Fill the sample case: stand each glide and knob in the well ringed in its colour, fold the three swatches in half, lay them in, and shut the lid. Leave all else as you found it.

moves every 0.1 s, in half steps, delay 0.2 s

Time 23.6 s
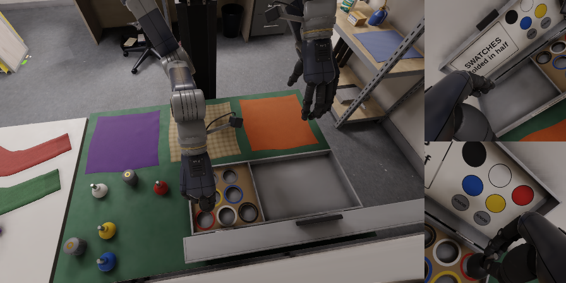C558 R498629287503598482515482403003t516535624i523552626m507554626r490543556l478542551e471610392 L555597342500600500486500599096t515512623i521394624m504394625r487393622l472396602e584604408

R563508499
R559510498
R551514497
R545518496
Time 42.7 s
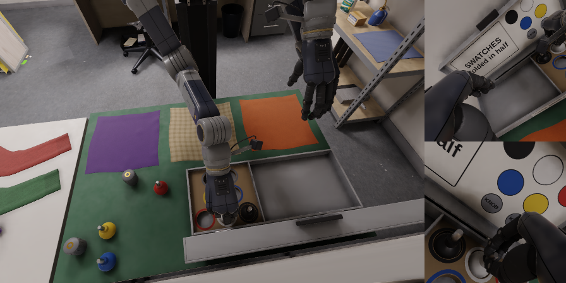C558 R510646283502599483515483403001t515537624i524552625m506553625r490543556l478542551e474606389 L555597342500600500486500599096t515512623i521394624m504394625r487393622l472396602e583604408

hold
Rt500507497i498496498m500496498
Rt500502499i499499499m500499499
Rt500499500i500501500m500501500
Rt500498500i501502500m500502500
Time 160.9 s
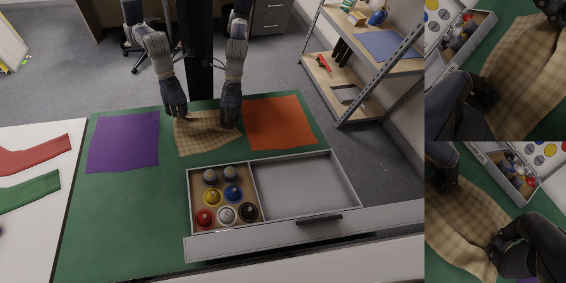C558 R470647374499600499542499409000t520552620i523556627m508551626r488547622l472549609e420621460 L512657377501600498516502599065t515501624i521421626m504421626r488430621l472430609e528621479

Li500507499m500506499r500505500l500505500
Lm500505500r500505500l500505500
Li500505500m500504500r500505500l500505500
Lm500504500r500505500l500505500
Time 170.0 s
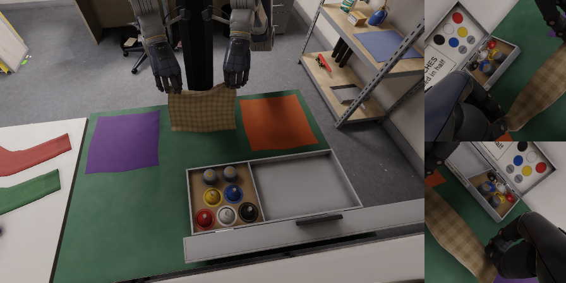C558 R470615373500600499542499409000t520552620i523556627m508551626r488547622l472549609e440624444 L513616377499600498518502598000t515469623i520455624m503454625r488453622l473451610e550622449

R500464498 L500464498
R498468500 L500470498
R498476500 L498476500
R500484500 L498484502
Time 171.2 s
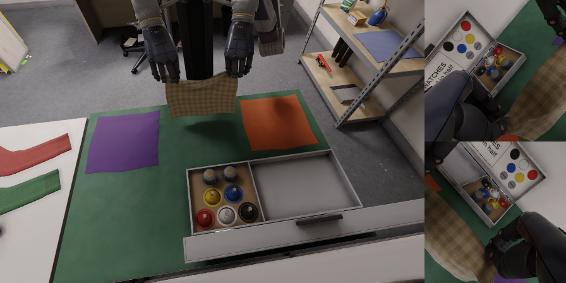C558 R470605372499600499542499409000t520552620i523556627m508551626r488547622l472549609e452620431 L514605376499600498517502598000t515469623i520455624m503454625r488453622l473451610e556615433

hold
hold
hold
hold
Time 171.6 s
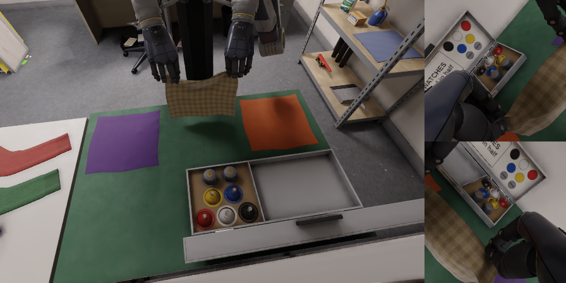C558 R470605372499600499542499409000t520552620i523556627m508551626r488547622l472549609e452620431 L514605376499600498517502598000t515469623i520455624m503454625r488453622l473451610e556615433

hold
hold
hold
hold
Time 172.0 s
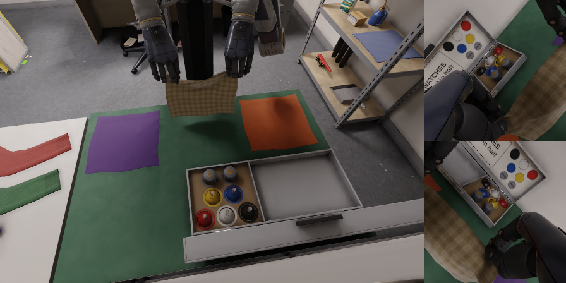C558 R470605372499600499542499409000t520552620i523556627m508551626r488547622l472549609e452620431 L514605376499600498517502598000t515469623i520455624m503454625r488453622l473451610e556615433

hold
hold
hold
hold
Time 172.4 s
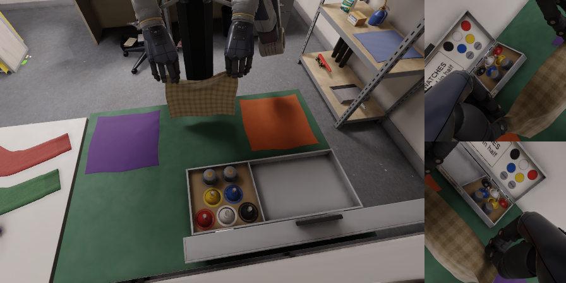C558 R470605372499600499542499409000t520552620i523556627m508551626r488547622l472549609e452620431 L514605376499600498517502598000t515469623i520455624m503454625r488453622l473451610e556615433

hold
hold
hold
hold
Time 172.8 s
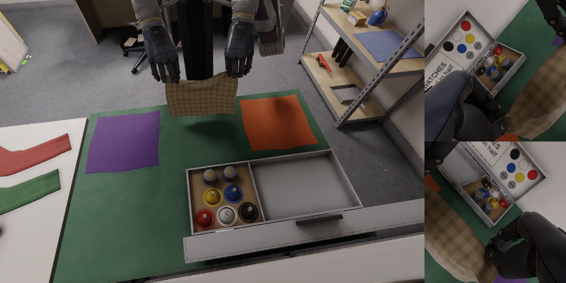C558 R470605372499600499542499409000t520552620i523556627m508551626r488547622l472549609e452620431 L514605376499600498517502598000t515469623i520455624m503454625r488453622l473451610e556615433

hold
hold
hold
hold
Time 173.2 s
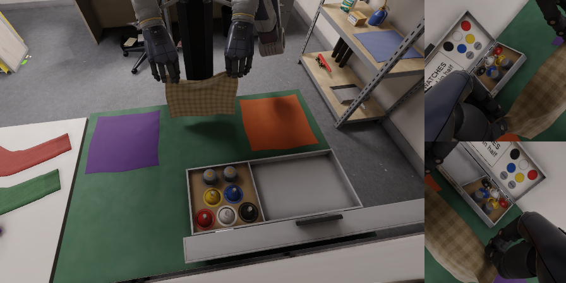C558 R470605372499600499542499409000t520552620i523556627m508551626r488547622l472549609e452620431 L514605376499600498517502598000t515469623i520455624m503454625r488453622l473451610e556615433

hold
R500504498 L499506496
R501512492 L499512490
R502518484 L500518484
R501522480 L501522478
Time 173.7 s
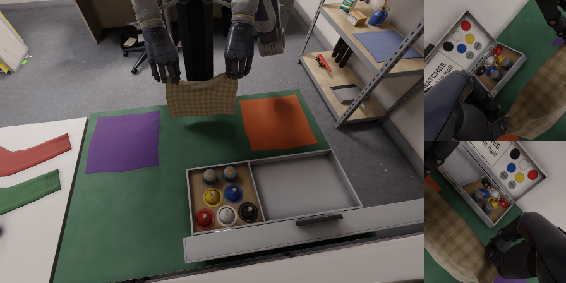C558 R470606371499600499542499409000t520552620i523556627m508551626r488547622l472549609e451620432 L514607375499600498517502598000t515469623i520455624m503454625r488453622l473451610e556616434

R501524478 L501524476
R503524476 L503524476
R503524476 L503524476
R503522476 L503522476
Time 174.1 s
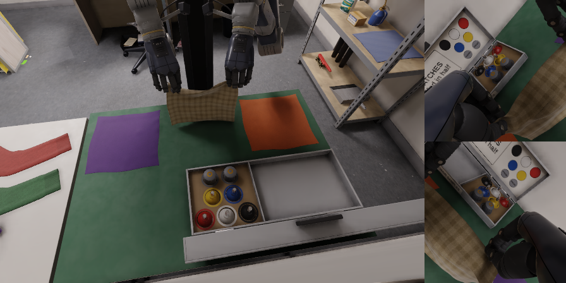C558 R471611366499600499542499409000t520552620i523556627m508551626r488547622l472549609e449621434 L514612369499600498518502598000t515469623i520455624m503454625r488453622l473451610e555617436

R503522476 L503522476
R504522474 L504522474
R502522474 L504522474
R501522476 L503522476
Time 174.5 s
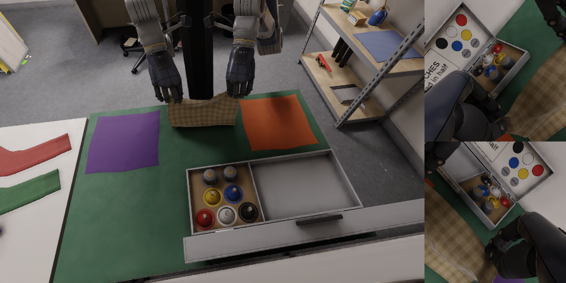C558 R472616360499600499542500409000t520552620i523556627m508551626r488547622l472549609e449621434 L515617364499600498518502598000t515469623i520455624m503454625r488453622l473451610e555617437

R503522476 L503522476
R503524476 L503522476
R503524476 L503522476
R503524476 L501522476
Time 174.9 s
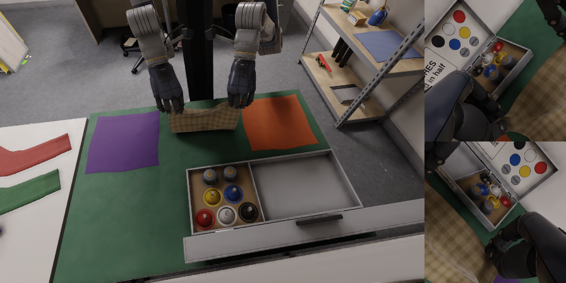C558 R472621355499600499542499409000t520552620i523556627m508551626r488547622l472549609e449621434 L516622358499600498518502598000t515469623i520455624m503454625r488453622l473451610e555617437

R503522476 L501524476
R503522478e508498497 L503524478
R503524478 L503524478
R503524478 L503524478
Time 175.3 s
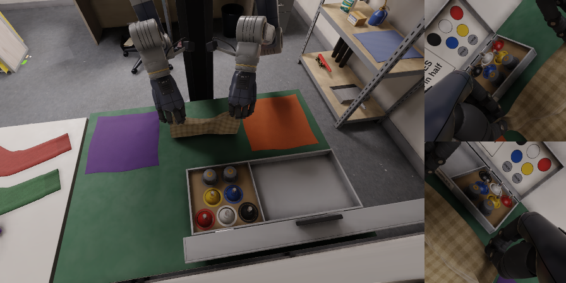C558 R473626349499600499542499409000t520552620i523556627m508551626r488547622l472549609e449621433 L517627353499600498518502598000t515469623i520455624m503454625r488453622l473451610e555617437

R501524478 L503524478e507494493
R501524478 L503524478
R503526478 L503524478
R503524478 L501524478
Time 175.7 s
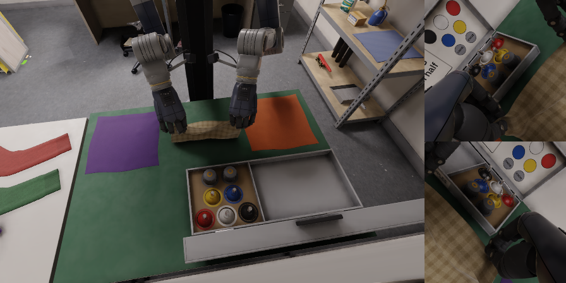C558 R474632344499600499542499409000t520552620i523556627m508551626r488547622l472549609e450621432 L517633348500600498518502598000t515469623i520455624m503454625r488453622l473451610e556617436

R503520480 L503522480
R502518484 L502518484
R501514490 L501512490
R501510494 L501508494
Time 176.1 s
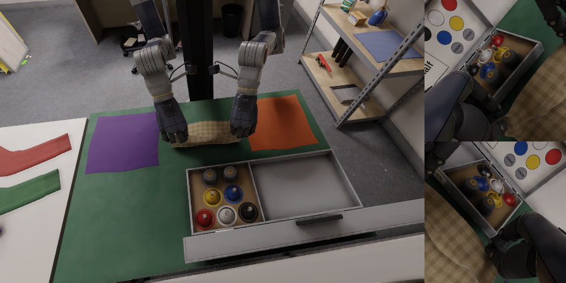C558 R474637339499600499542499409000t520552620i523556627m508551626r488547622l472549609e451620431 L518638343499600498518502598000t515469623i520455624m503454625r488453622l473451610e556616434

L500504498
hold
hold
hold
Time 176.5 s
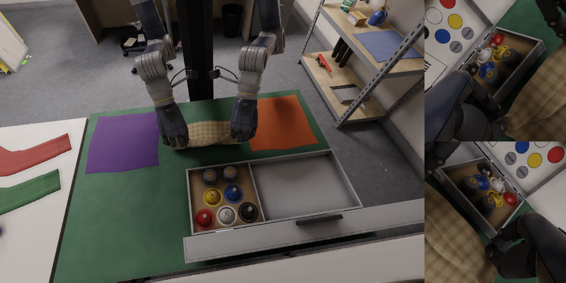C558 R475639337499600499542499409000t520552620i523556627m508551626r488547622l472549609e451620430 L518640341499600498517502598000t515469623i520455624m503454625r488453622l473451610e556616434

R498498498 L500498498
R497498493 L501498494
R497496490 L501496490
R498496488 L502496488
R498496488 L502494488500498498500
R498496488 L501496490
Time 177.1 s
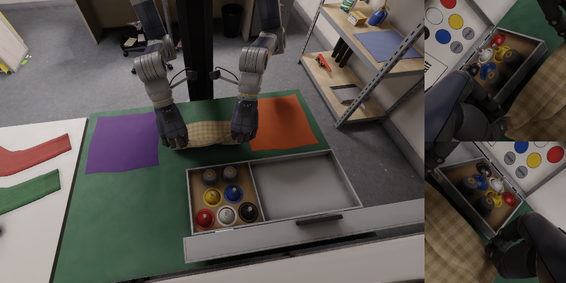C558 R474639335499600499542499409000t520552620i523556627m508551626r488547622l472549609e452619428 L519639339499600498517502598000t515469623i520455624m503454625r488453622l473451610e557615432

R498494488 L503496490
R497496490 L503496492
R497498493 L501496494
R498496498 L501496496
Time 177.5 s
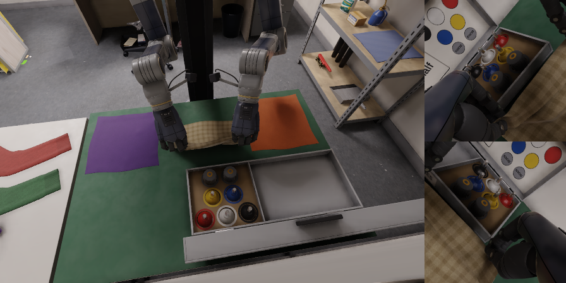C558 R474638332499600499542499409000t520552620i523556627m508551626r488547622l472549609e453618425 L519639337500600498517502599000t515469623i520455624m503454625r488453622l473451610e557613429

R500496500
hold
hold
R497506506502500500500 L499506506
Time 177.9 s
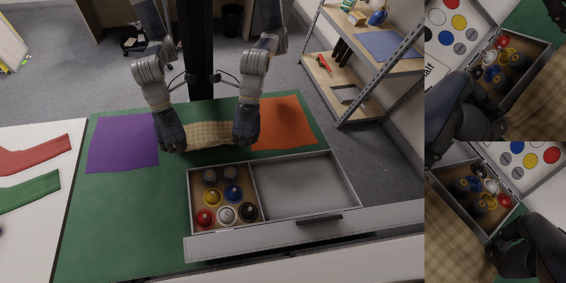C558 R474638331499600499542499409000t520552620i523556627m508551626r488547622l472549609e453618425 L519638336500600498517502599000t515469623i520455624m503454625r488453622l473451610e557613429

R497514510504500501500 L499514510502502500500
R496520514504500501500 L498518514506502501500
R497520518506500501500 L497520518508500501500
R497516522508500501500 L497516522508500501500
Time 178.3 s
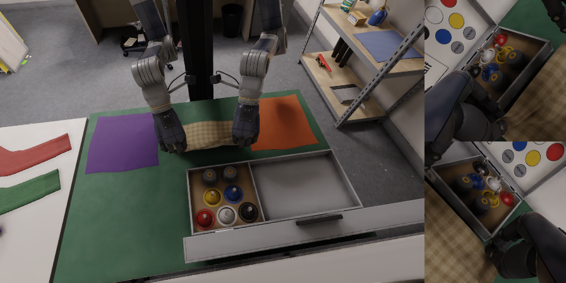C558 R473640333499600501542501409000t520552620i523556627m508551626r488547622l472549609e453618425 L519640337500600499517501598000t515469623i520455624m503454625r488453622l473451610e557614430

R495508523508500501500 L497510524508500503500
R494504525510500501500 L496504526510500503500
R496502528510500501500 L496502528510500501500
R496502528510500501500 L496500528510500499500
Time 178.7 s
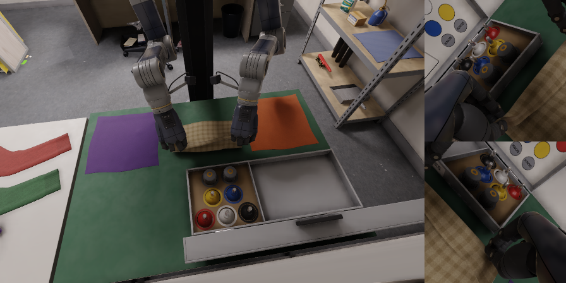C558 R473643337498600506542506409000t520552620i523556627m508551626r488547622l472549609e452619427 L518644341498600506517495598000t515469623i520455624m503454625r488453622l473451610e556615431

R496502530510500501500 L496500530510500501500
R495500532510500501500 L495500532510500501500
R495500532512500502500 L497502532512500502500
R496502530512500502500 L496502530512500502500
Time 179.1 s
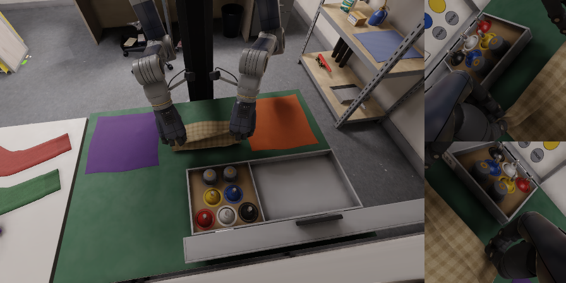C558 R472644344497599515542514410000t520552620i523556627m508551626r488547622l472549609e451620429 L518644349497599514517487598000t515469623i520455624m503454625r488453622l473451610e556616433

R496504528512500502500 L496504530512500502500
R496506528512500502500 L496506530512500502500
R496506530512500502500 L496506528512500502500
R496506530514500502500 L496506526512502502500
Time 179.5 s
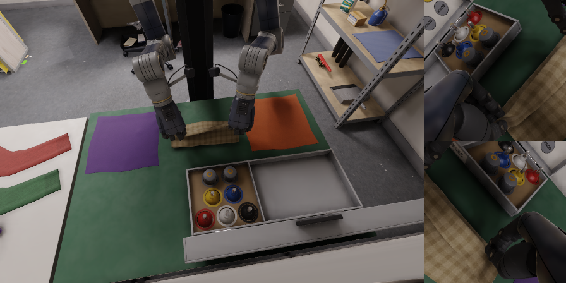C558 R471645351496597523541523412000t520552620i523556627m508551626r488547622l472549609e450620430 L517645355496597523517478596000t515469623i520455624m503454625r488453622l473451610e555616435

R496508528514500502500 L496508528512502500500e507498497
R495508521510500501500 L497508524512500500500
R495508520508500501500 L497506520510500501500
R498504516508500501500 L498504516508500501500
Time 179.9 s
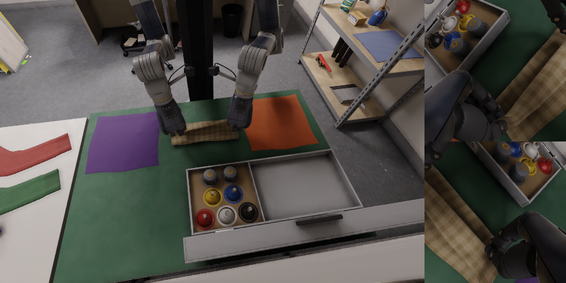C558 R470646357495595532541531414000t519552620i523556627m508551626r488547622l472549609e450621431 L516647361496595531518470594000t515469623i520455624m503454625r488453622l473451610e556617435

R498502512506500501500 L498502512
R499500506 L499500506502500500500
L499500504
hold
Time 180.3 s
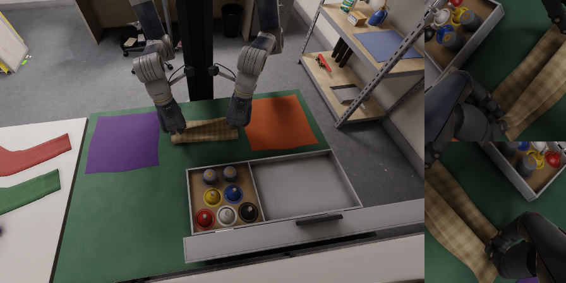C558 R470647359494593536541535416000t519552620i523556627m508551626r488547622l472549609e449621431 L515648363495594535518467592000t515469623i520455624m503454625r488453622l473451610e555617435

hold
R499494496496500499500 L501494496496500499500
R499488490492500499500 L501486490492500499500
R503480482488500498500 L503480482488500498500
R503476478484502498500 L503476478484500498500
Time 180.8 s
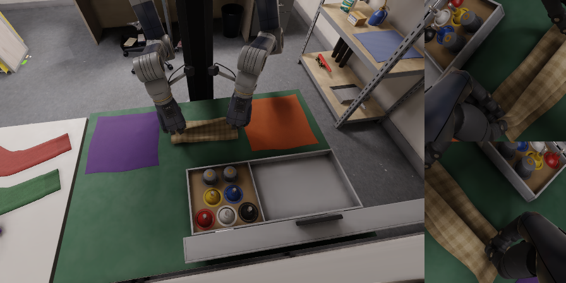C558 R470646358494594534541533415000t519552620i523556627m508551626r488547622l472549609e449621431 L516647362495594534518468593000t515469623i520455624m503454625r488453622l473451610e555617435

R503478476484502498500 L503478476482500497500
R503482476484500498500e508498499 L503480476482500497500
R502484474482500497500 L504484474484500500500
R502488474482500497500 L504488474484500500500
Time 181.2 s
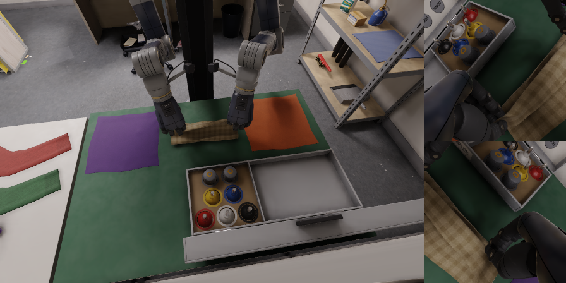C558 R471642353496597524541523412000t519552620i523556627m508551626r488547622l472549609e450620431 L516643357497597522518478596000t515469623i520455624m503454625r488453622l473451610e556616435

R504494474484500498500 L504494474484500498500
R504496474484500498500 L504498474484500498500
R504498472484500498500 L504498472484500498500
R504500470486500498500 L504498470484500498500
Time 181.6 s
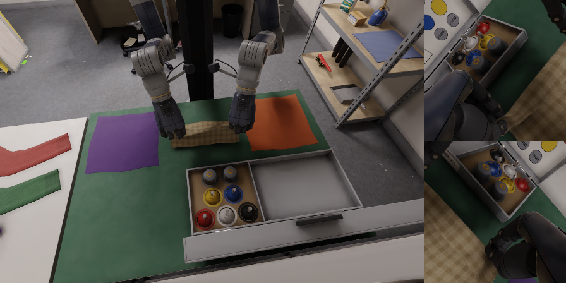C558 R472640346498599512541512410000t519552620i523556627m508551626r488547622l472549609e450620431 L517641350498599511518490598000t516469623i520455624m503454625r488453622l473451610e556616435

R502500470486500498500 L504500470486500498500
R502500470484500498500 L504500470486500498500
R502500470484500498500 L504500470484498498500
R504500470484500498500 L504500470484498498500
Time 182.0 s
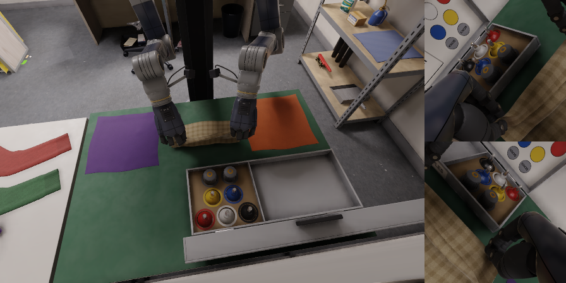C558 R472640339499600501541501409000t519552620i523556627m508551626r488547622l472549609e450620431 L518641343499600500518500598000t516469623i520455624m503454625r488453622l473451610e556616435

R504500472484500498500 L504502472484500498500
R504504474484500498500 L504502474484500498500t502481494
R503510476484500498500 L501508476484500498500
R503512478484500498500 L501512478484500498500
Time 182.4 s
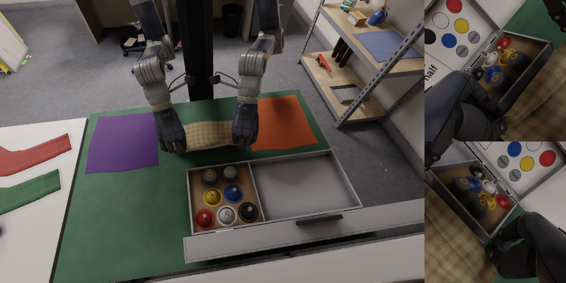C558 R473641331501599490541490410000t519552620i523556627m508551626r488547622l472549609e450620431 L519641336501599489517511598000t516469623i520455624m503454625r488453622l473451610e556616435

R501516480486500498500 L503516480486500500500
R500516484488500498500 L502518484488500500500
R501514490490500499500 L501514490490500499500
R501510494492500499500 L501508494492500499500
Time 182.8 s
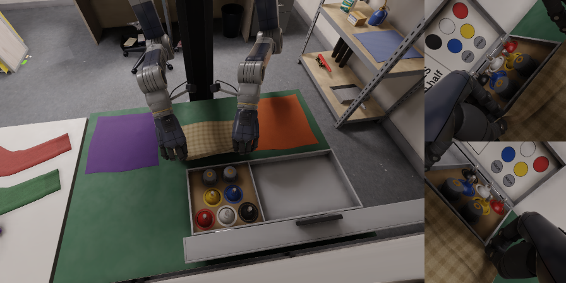C558 R474644326502598479541480411000t519552620i523556627m508551626r488547622l472549609e449621432 L520644330502598478517521596000t516468623i520454624m503454625r488453622l473451610e555617436

L500504498
hold
hold
hold
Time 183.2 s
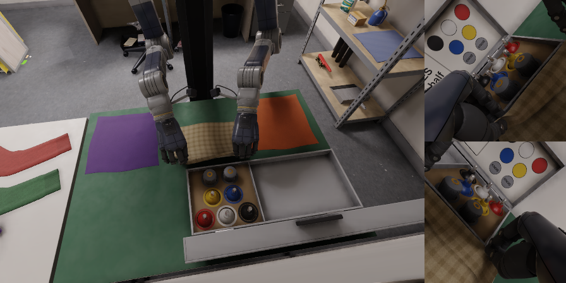C558 R474646324503597475541476412000t519552620i523556627m508551626r488547622l472549609e448621433 L520646329503597474517525595000t516468623i520454624m503454625r488453622l473451610e554618438

R499504504 L499504506
R499510508 L499510510
R498514514 L498512514
R497512518 L497510518500500498500
R499506522502502500500 L497506522502500498500
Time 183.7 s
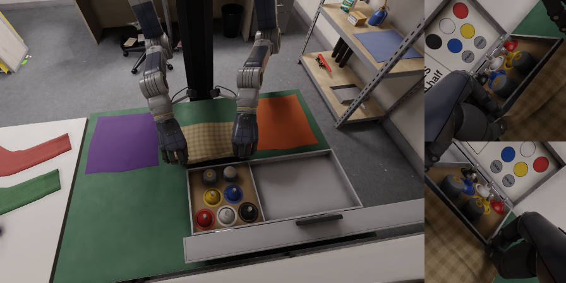C558 R474647325503597475541476412000t519552620i523556627m508551626r488547622l472549609e447622434 L520648330502597474517525595000t516468623i520454624m503454625r488453622l473451610e554618439

R497500524506502503500 L497500522506500501500
R497494522508500503500 L497494522508500501500
R497490522508500501500 L497492524510500501500
R496490526508500501500 L496490526510500501500
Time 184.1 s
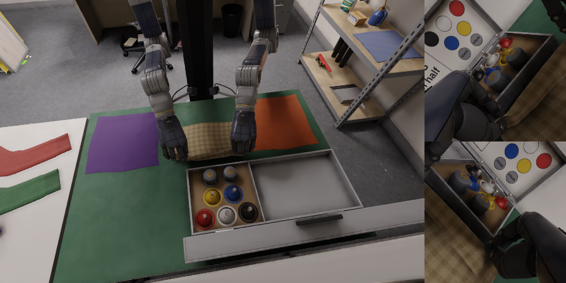C558 R474648330502597478541479411000t519552620i523556627m508551626r488547622l472549609e445622437 L519649334503597477517522596000t516468623i520454624m503454625r488453622l473451610e553620442

R496490526510500501500 L496490526508500501500e508498501
R496492526510500501500 L496490526508500501500e508498501
R497492524510500501500 L499492524510500501500e502500500
R497496524512500502500 L497496524514502502500
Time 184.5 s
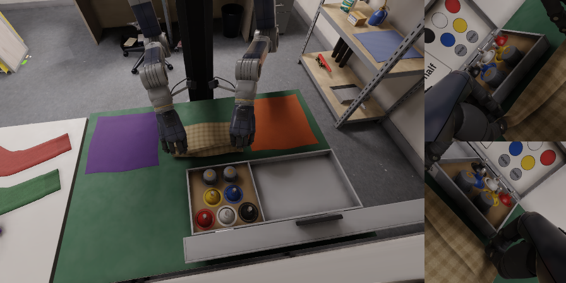C558 R473647336501599485541486410000t519552620i523556627m508551626r488547622l472549609e444623438 L519647340502599484517515597000t516468623i520454624m503454625r488453622l473451610e553620443

R497498522514500502500 L497498522516502502500
R497498520518500503500 L497498520516500500500
R497498520520500503500 L497500522518500501500
R497500520520500503500 L497500522520500503500
